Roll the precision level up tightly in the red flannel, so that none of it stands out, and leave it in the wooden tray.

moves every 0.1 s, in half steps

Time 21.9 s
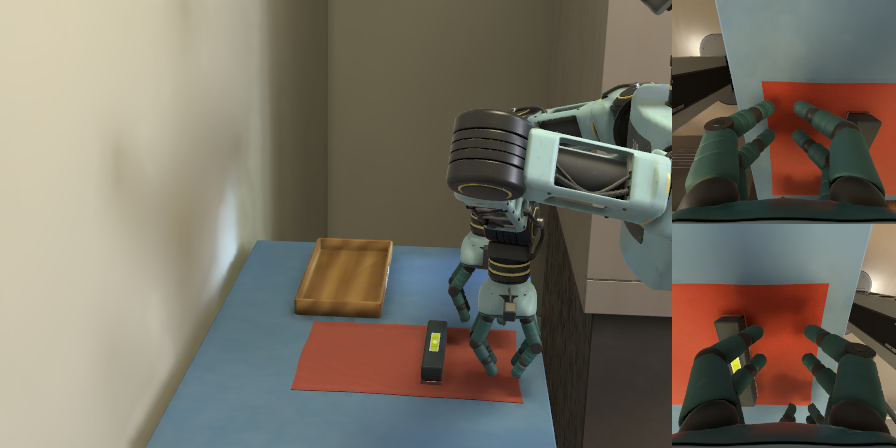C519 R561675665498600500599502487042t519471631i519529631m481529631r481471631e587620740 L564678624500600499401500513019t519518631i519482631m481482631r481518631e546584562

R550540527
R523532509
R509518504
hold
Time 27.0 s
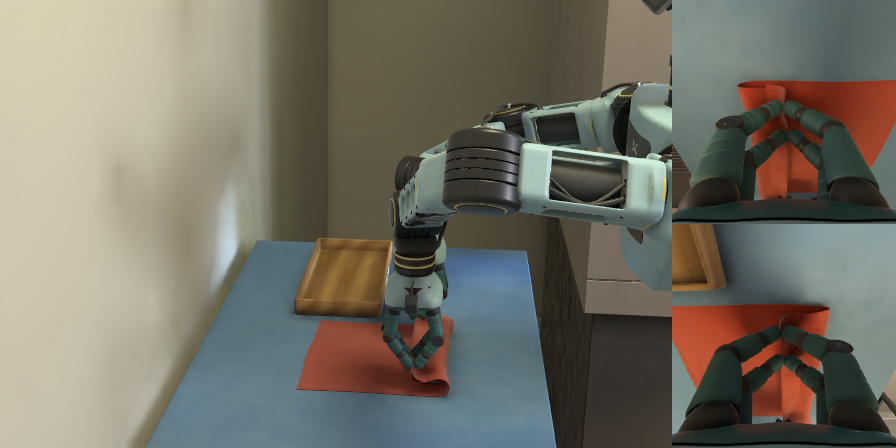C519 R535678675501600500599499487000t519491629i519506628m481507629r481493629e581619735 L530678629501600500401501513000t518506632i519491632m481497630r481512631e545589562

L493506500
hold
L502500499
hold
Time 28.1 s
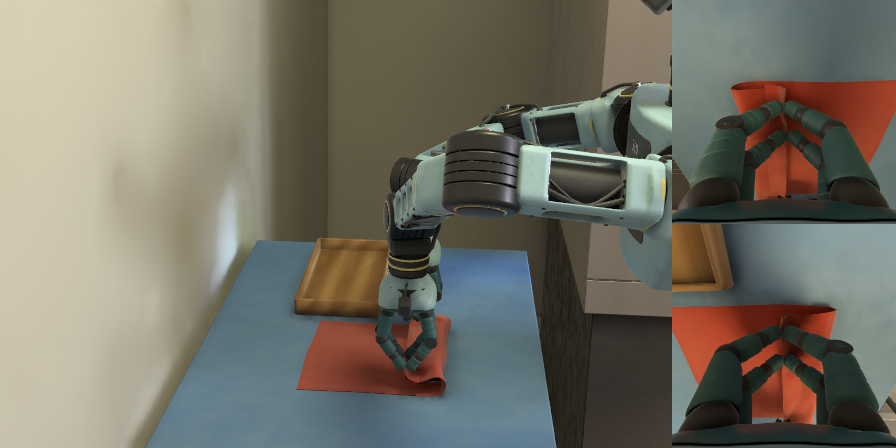C519 R533678675500600500599500487000t519490630i519506629m481507629r481492630e581619735 L528678629500600500401500513000t518507631i519491631m481495630r481512630e545589563

R493464488t500491502i500512503m500511502r500490502 L491466494t500511500i500491500m500486501r500506501
R506466456t500491501i500513502m500512502r500489501 L498456471t500511500i500489500m500485501r500508501
R524480421t500495501i500508501m500507501 L507456439m500491501r500506501
R534494396r500497500 L514458410t500502500i500497500
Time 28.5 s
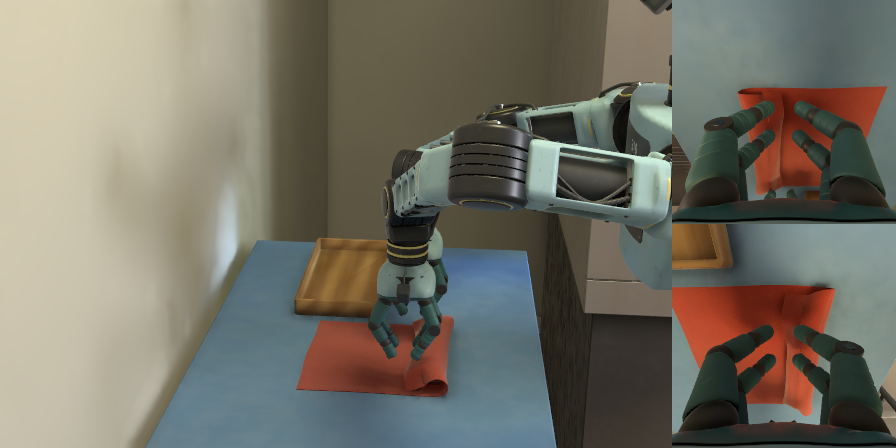C519 R534674670500600500599500487020t519482631i519518631m481517631r481483631e578618732 L527672626500600500401500513019t518518631i519483631m481482631r481517631e546586558

R538502388 L520462393
R533504406 L522464392
R526502429 L520468400e546478407
R515500460 L518474420e539488431
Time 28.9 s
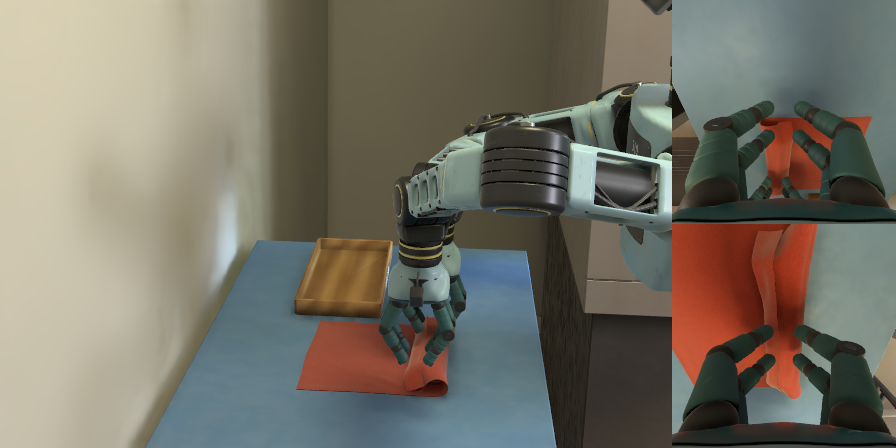C519 R539674653500600501599500487021t519482631i519519631m481518631r481482631e571620722 L530666608499600501401499513020t518518631i519482631m481482631r481518631e553582540

R508500483i500499500 L513482442e530492450
L509490466
R503500501
hold
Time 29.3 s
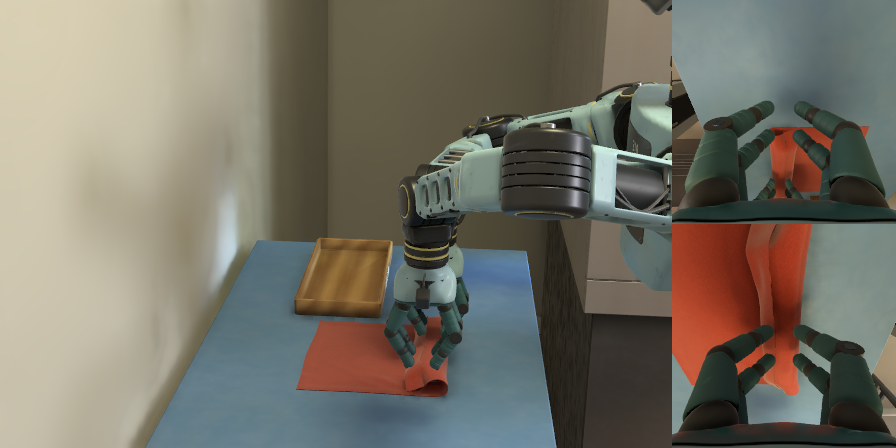C519 R540674651500600500599500487020t519482631i519518631m481518631r481482631e570621721 L532663600500600500401500513020t518518631i519482631m481482631r481518631e558581533

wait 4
R504500502 L503498501
hold
hold
hold
R498518501t500494500i500506500m500506500r500494500
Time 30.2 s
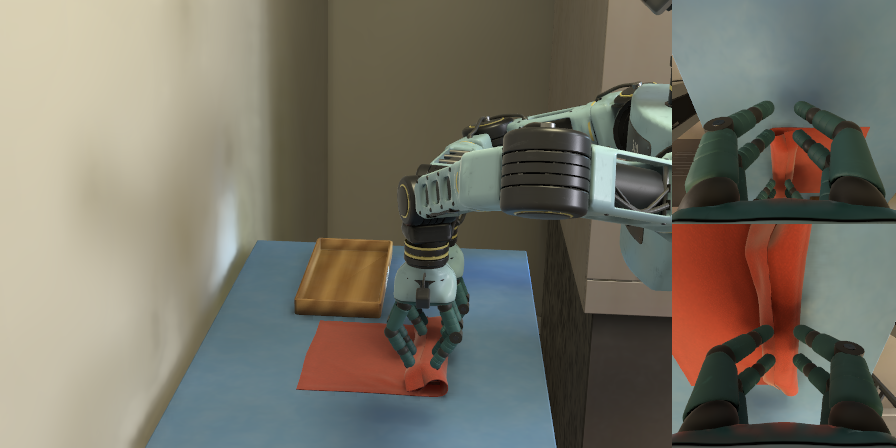C519 R540674651500600500599500487020t519482631i519518631m481518631r481482631e571621721 L532663600500600500401500513020t518518631i519482631m481482631r481518631e558581534

R497536502t500482500i500518500m500518500r500482500 L503500501
R498550501t500482500i500519500m500519500r500481500
R500548500
R501534502
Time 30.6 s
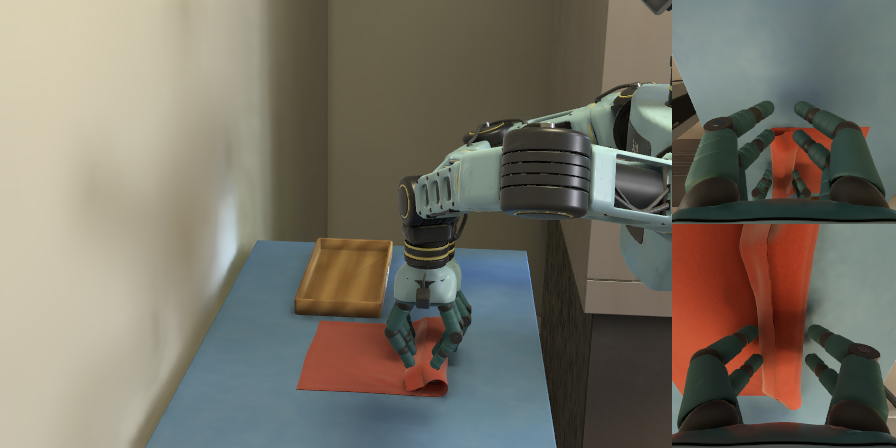C519 R540681651500600500599500487054t519464631i519534631m481535631r481465631e571624721 L532663600500600500401500513020t518518631i519482631m481482631r481518631e557581534

R503518501m500503500r500497500
hold
hold
hold
Rt500506500i500494500m500494500r500506500
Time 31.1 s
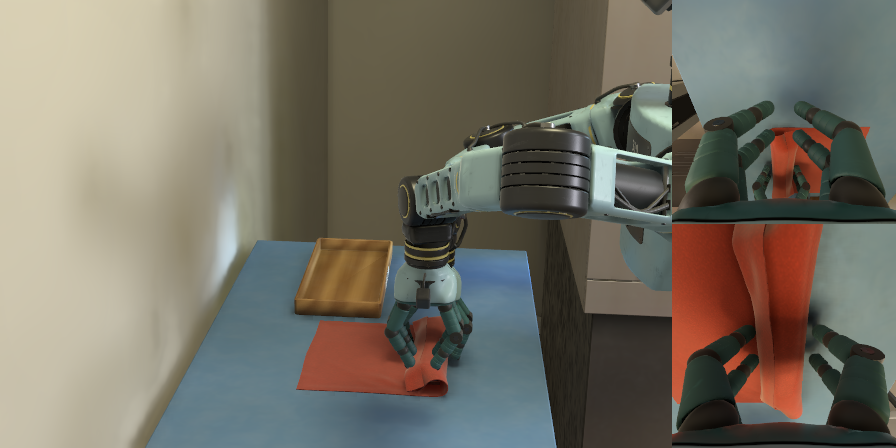C519 R540684651500600500599500487058t519463631i519537631m481537631r481463631e572625721 L532663600500600500401500513020t518518631i519482631m481482631r481518631e557581534

Rt500512500i500488500m500488500r500512500
Rt500512500i500488500m500488500r500512500
Rt500513500i500488500m500488500r500512500
Rt500512500i500488500m500488500r500512500
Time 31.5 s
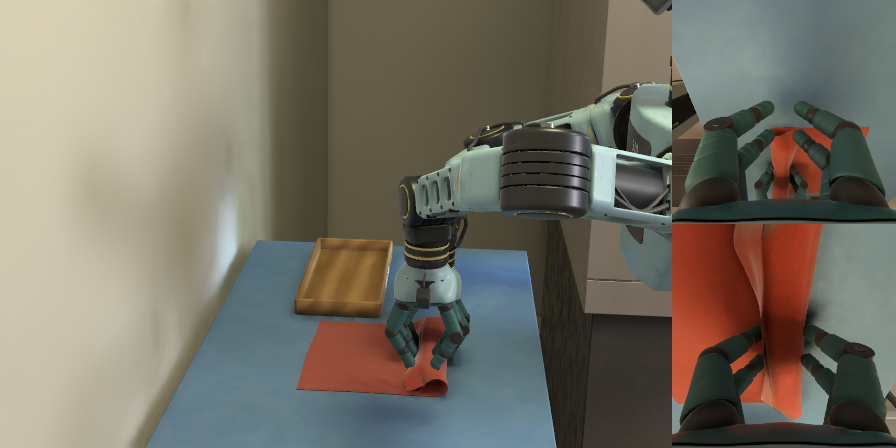C519 R540684651500600500599500487037t519474631i519527631m481527631r481473631e572625721 L532663600500600500401500513020t518518631i519482631m481482631r481518631e557581534

Rt500506499i500489500m500489500r500511500
Rt500507498i500491498m500491498r500508498
Rt500517494i500477492m500477492r500522492
Rt500525490i500466485m500466485r500533485
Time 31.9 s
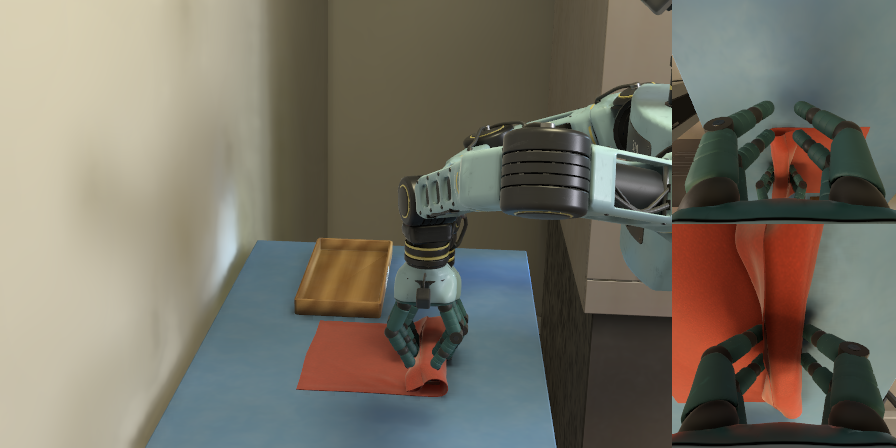C519 R540683651500600500599500487032t519476632i519525632m481525632r481476632e572625721 L532663600500600500401500513020t518518631i519482631m481482631r481518631e557581534

Rt500527489i500464483m500464483r500535483
R503500501500500496500
R507498500497500476500
R512496500492500450500
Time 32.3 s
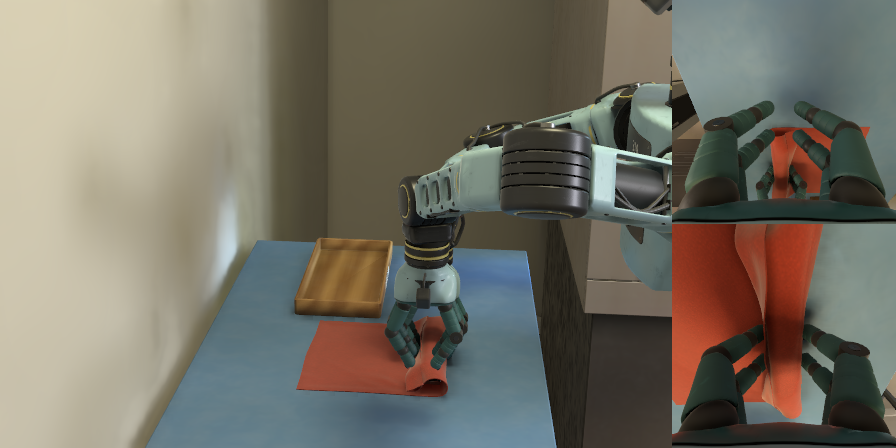C519 R540683651504600500599496487032t519477632i519524632m481525632r481477632e571625720 L532663600500600500401500513020t518518631i519482631m481482631r481518631e557581534

R515496498489500426500
R519496497488500413500
R521498496487500411500e471512424
R521500496488500420500e468500423
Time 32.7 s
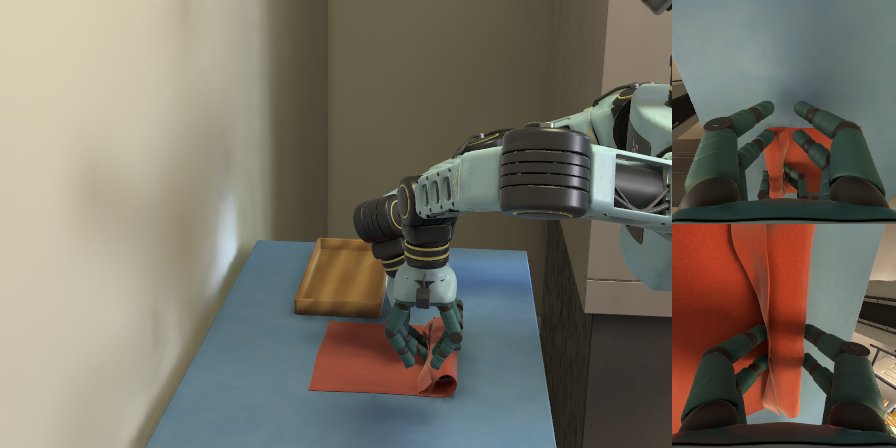C519 R543682651542591495590458488032t519477631i519525632m481525632r481477631e568626711 L532663600500600500401500513020t518518631i519482631m481482631r481518631e557581534

R515500498491500444500e478494443
R509500499
hold
hold
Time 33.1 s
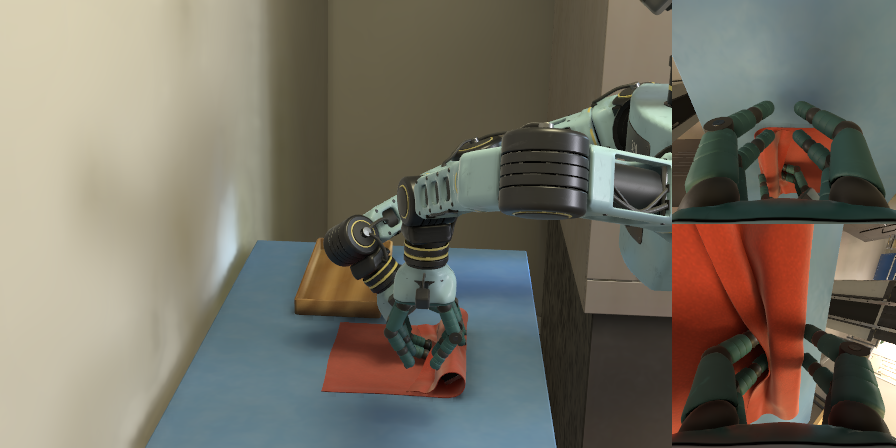C519 R545682651567573491573432491032t519477631i519525632m481525632r481477631e565626704 L532663600500600500401500513020t518518631i519482631m481482631r481518631e558581534

hold
hold
R496498500502500506500t500525490i500464483m500464483
R489500502503500512500t500518494i500472489m500472489r500525490
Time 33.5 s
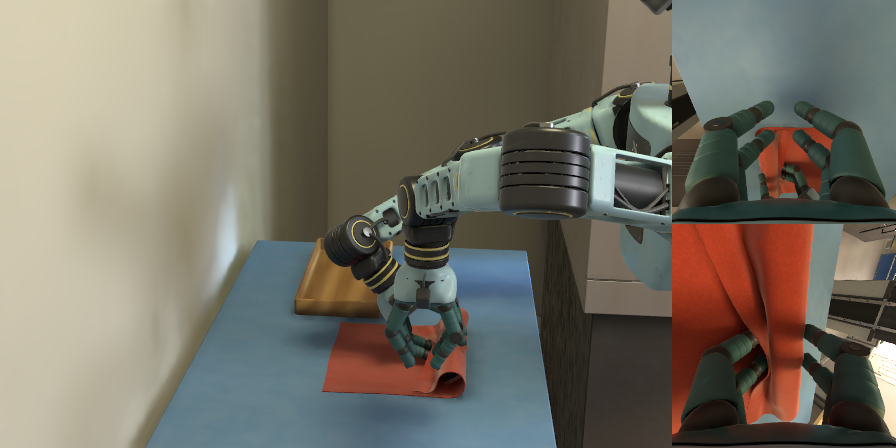C519 R545682650567574491573432491032t519477631i519525632m481525632r481477631e565626704 L532663600500600500401500513020t518518631i519482631m481482631r481518631e558581534

R479500504503500519500t500505498i500489496m500489496r500508497
R468500506503500524500t500495500i500502499m500502499r500496500
R462494507504500528500t500494500i500503499m500503499r500494500
R462484507504500533500t500493500i500503499m500503499r500494500
